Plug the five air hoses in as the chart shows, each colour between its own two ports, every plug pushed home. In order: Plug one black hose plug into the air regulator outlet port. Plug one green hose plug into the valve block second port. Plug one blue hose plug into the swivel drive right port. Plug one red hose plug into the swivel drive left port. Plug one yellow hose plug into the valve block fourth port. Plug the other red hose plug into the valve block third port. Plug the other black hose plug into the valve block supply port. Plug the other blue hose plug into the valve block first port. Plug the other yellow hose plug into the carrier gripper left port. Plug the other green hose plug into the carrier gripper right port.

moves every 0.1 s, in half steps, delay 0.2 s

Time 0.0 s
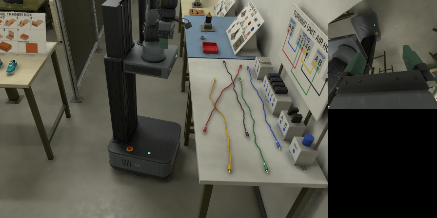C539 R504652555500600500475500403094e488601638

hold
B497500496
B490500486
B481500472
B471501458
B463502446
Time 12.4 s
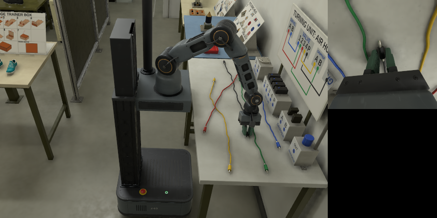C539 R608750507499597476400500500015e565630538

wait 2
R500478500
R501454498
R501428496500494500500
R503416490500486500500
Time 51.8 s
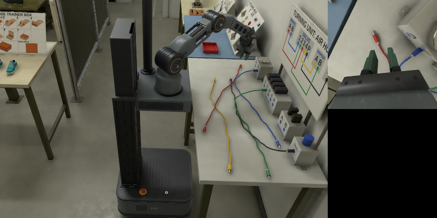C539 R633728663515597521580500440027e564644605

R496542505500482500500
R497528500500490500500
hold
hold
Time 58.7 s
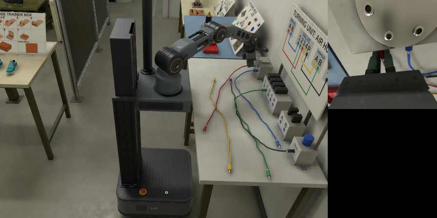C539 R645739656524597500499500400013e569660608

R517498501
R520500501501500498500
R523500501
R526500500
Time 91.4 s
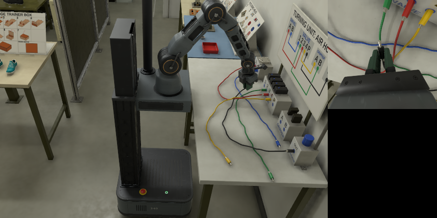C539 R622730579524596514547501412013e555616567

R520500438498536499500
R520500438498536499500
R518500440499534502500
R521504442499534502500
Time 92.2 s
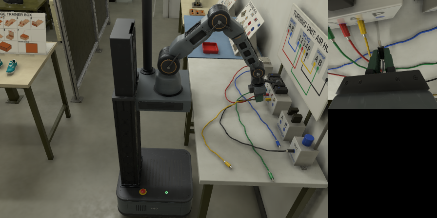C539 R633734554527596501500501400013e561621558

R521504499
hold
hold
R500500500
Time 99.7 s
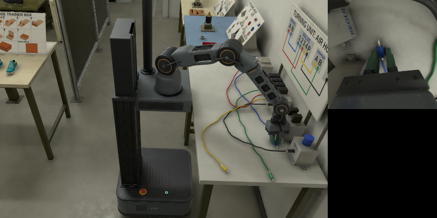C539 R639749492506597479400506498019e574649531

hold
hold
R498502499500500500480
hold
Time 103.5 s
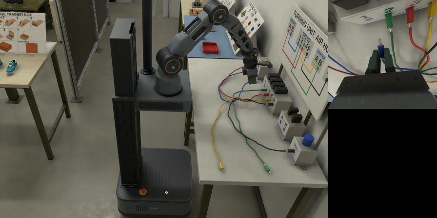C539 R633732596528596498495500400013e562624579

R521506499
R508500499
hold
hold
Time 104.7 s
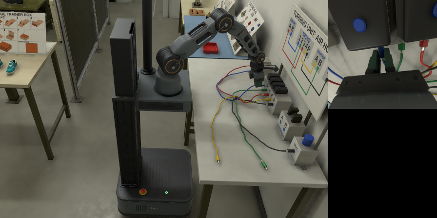C539 R643739599527596499499500400013e569633581

R507500501
hold
hold
R513500500
R518500500
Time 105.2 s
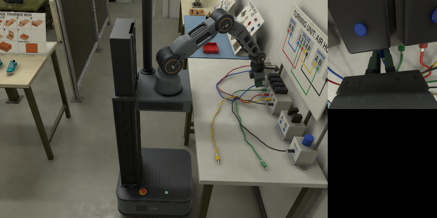C539 R644739598527596500499500400013e570633580

R518500500
R520498501
R524498502
R527498502
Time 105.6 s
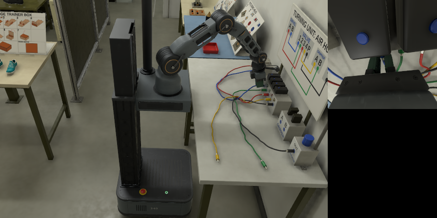C539 R645739598526597499499500400013e571634580

R523498501
hold
hold
hold
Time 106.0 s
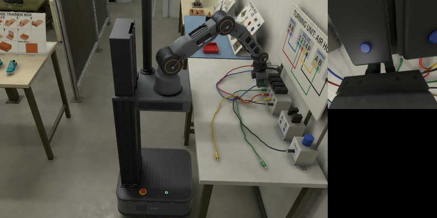C539 R646739598525597499499500400013e571636580

R509498502
R499498502
R497498500
R497498500
R497498503
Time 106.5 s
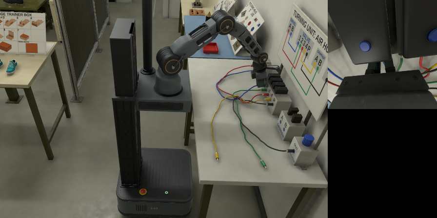C539 R646739598527596500499500400013e571635580

hold
R500500500
hold
hold
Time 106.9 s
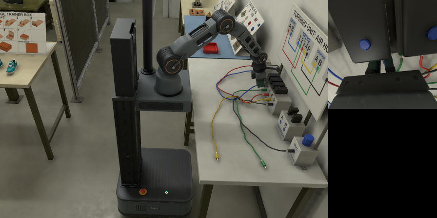C539 R646739598528596500498500400013e571634580

hold
R500500500
hold
hold
hold
R500500500500500500514
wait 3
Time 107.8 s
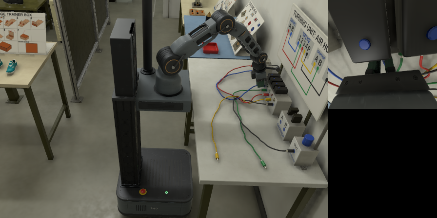C539 R646739598528596500499500400013e571635580

hold
hold
hold
R497488500
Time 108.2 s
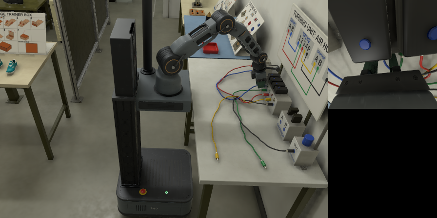C539 R646739598528596500499500400027e571635580

R492468501
R479452488500504500500
R464448465500512500500
R454462439500520500500
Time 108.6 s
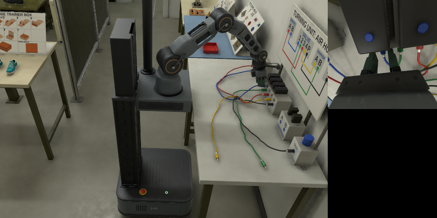C539 R645734598528596500498500400027e569632580

R447484420500528503500
R444498410500530503500
R443502409500532500500
R441502408499532502500
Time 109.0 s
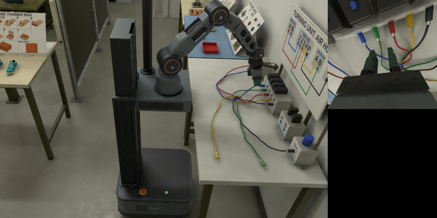C539 R636727586527596496484500401027e561622574

R443500409499532502500
R441500408499532502500
R441500408500532503500
R443500409502532501500
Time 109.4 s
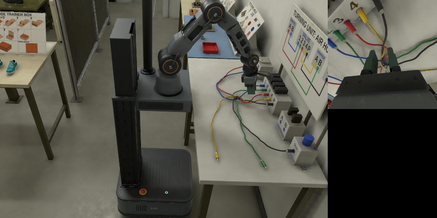C539 R622727563525596489458500409027e554615566

R443502409500532500500
R441502408499532502500
R441500408499532502500
R443498409499532502500
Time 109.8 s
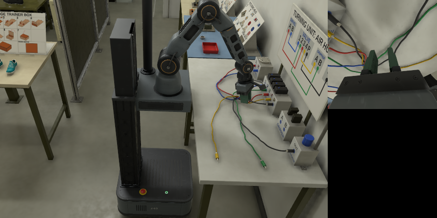C539 R611727545522596485440501420027e548612558

R441500408500532503500
R443500406502532501500
R443500406500532500500
R441500408499532502500
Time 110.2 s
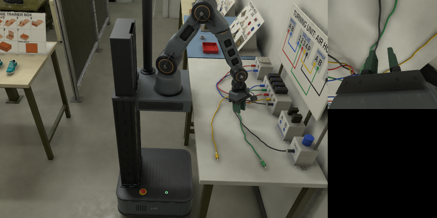C539 R596727522515597480421500439027e543610551

R441500408499532502500
R441500408499532502500
R441498408499532502500
R443498409500532500500
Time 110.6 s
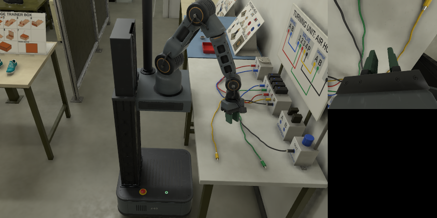C539 R584727502510597478408501460027e539609543

R443500406500532500500
R446512414500532503500
R453528428500532503500
R469538449500528500500
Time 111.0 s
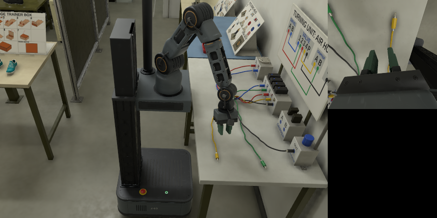C539 R571728482504597476401501484027e535611534

R486542476498520499500
R496532492499512502500
hold
hold
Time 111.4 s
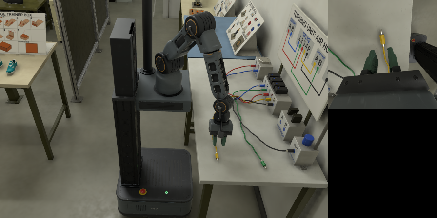C539 R565736474500597477400500502027e536616524

R501502498
R501514493496500499500
R499526486493500499500
R497538482494500501500
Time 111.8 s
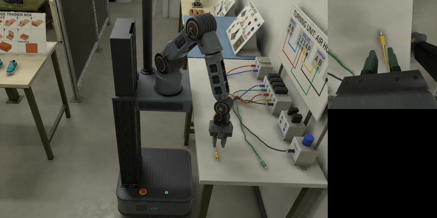C539 R565737473499597476400500503027e537617523

R498546483494500501500
R500542490496500499500
R500530497
R500514500
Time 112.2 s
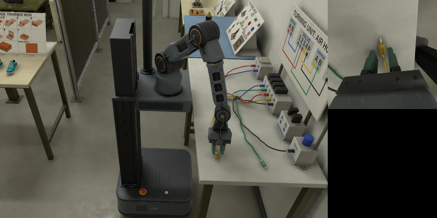C539 R565745470499596472400500503027e541623518

hold
R500500500
R500500500500500500472
hold
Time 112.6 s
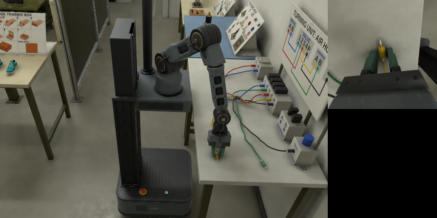C539 R565749470499596471400500503027e542625516

hold
hold
hold
hold
hold
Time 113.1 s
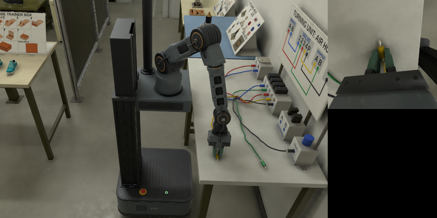C539 R565749470499596471400500503014e542625516

hold
R500480500
R502458501
R506434505500496500500
R514422511500490500500
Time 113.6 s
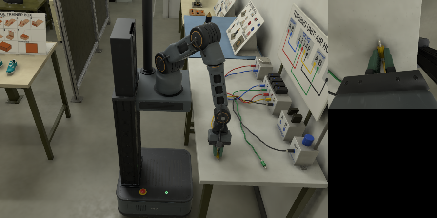C539 R565746469499596471400500503013e542624517

R530434520500480500500
R546456530502470501500
R550480536502466501500
R552494538501464498500
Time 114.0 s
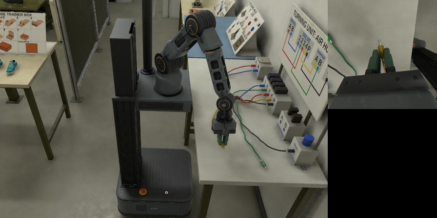C539 R570731473503596471400500492013e537615526

R552500538503464500500
R550500536502464501500
R552502538500464500500
R552500538501464498500
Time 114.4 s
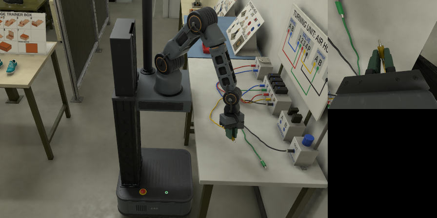C539 R581730481510596474406500465013e539614531

R552500538503464500500
R550500536502464501500
R551500539502464501500
R551500539502464501500
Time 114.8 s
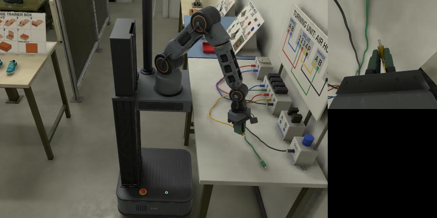C539 R593730490516596478420500441013e543615534

R552500538500464500500
R552500538501464498500
R549500538503466500500
R549500538502464501500
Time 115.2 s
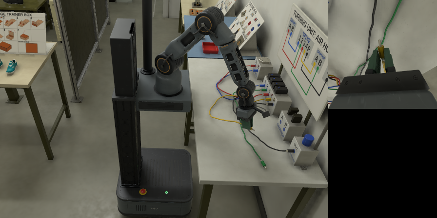C539 R604730498521596484439500421013e547616536

R551500539502464501500
R551500539500464500500
R549498538500464500500
R549498538502466501500
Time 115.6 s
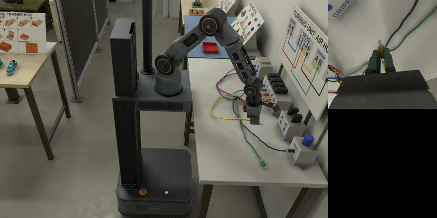C539 R615730507524597491463500407013e552618538

R551500539502464501500
R552506535500466500500
R555530524500476500500
R559550513500486500500
